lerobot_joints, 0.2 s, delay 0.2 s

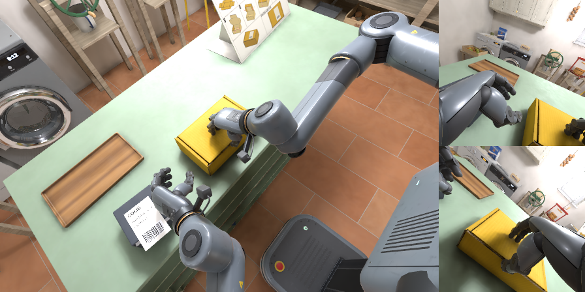R joints 69 43 -81 120 27 -84 95, 538 19 90, 15 -2 -99, 99 4 15, 53, tips 17 15 123, 27 84 125, 6 85 125, -15 78 121. L joints -1 73 -27 135 2 -44 136, 538 198 130, 49 -65 -58, -80 -61 1, 38, tips 17 -19 124, 26 -74 125, 6 -74 125, -15 -75 120. Torso joints 647. Base. Camera 289 252 646, 38 -31 -87, -74 -67 -8
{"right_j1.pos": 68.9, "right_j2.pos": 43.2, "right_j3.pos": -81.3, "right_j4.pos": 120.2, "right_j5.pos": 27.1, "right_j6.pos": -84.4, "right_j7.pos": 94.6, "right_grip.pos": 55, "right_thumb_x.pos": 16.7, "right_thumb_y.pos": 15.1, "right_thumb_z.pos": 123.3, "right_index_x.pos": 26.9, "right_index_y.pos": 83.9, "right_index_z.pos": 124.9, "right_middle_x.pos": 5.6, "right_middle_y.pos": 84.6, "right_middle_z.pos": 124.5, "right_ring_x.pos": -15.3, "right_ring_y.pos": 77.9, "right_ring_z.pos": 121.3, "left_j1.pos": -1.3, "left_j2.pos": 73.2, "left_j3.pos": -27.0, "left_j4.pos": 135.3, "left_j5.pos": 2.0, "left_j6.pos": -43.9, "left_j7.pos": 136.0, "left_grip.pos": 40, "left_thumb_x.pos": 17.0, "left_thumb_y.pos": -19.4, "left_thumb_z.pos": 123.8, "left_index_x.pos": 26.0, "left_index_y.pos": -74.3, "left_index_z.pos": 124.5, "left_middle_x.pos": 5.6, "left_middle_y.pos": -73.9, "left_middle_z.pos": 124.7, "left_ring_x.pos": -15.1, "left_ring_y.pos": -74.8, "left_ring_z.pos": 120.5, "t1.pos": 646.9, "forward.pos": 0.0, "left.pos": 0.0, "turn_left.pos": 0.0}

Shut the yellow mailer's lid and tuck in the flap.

{"right_j1.pos": 67.9, "right_j2.pos": 42.6, "right_j3.pos": -82.0, "right_j4.pos": 119.1, "right_j5.pos": 26.9, "right_j6.pos": -83.4, "right_j7.pos": 94.8, "right_grip.pos": 50, "right_thumb_x.pos": 17.6, "right_thumb_y.pos": 15.1, "right_thumb_z.pos": 123.5, "right_index_x.pos": 26.9, "right_index_y.pos": 80.4, "right_index_z.pos": 124.7, "right_middle_x.pos": 5.6, "right_middle_y.pos": 79.7, "right_middle_z.pos": 124.8, "right_ring_x.pos": -15.4, "right_ring_y.pos": 77.3, "right_ring_z.pos": 121.3, "left_j1.pos": -0.9, "left_j2.pos": 73.2, "left_j3.pos": -27.3, "left_j4.pos": 135.0, "left_j5.pos": 2.4, "left_j6.pos": -43.8, "left_j7.pos": 135.8, "left_grip.pos": 40, "left_thumb_x.pos": 17.2, "left_thumb_y.pos": -19.8, "left_thumb_z.pos": 123.5, "left_index_x.pos": 26.0, "left_index_y.pos": -75.1, "left_index_z.pos": 124.8, "left_middle_x.pos": 5.6, "left_middle_y.pos": -73.9, "left_middle_z.pos": 124.8, "left_ring_x.pos": -15.2, "left_ring_y.pos": -74.7, "left_ring_z.pos": 120.5, "t1.pos": 646.2, "forward.pos": 0.0, "left.pos": 0.0, "turn_left.pos": 0.0}
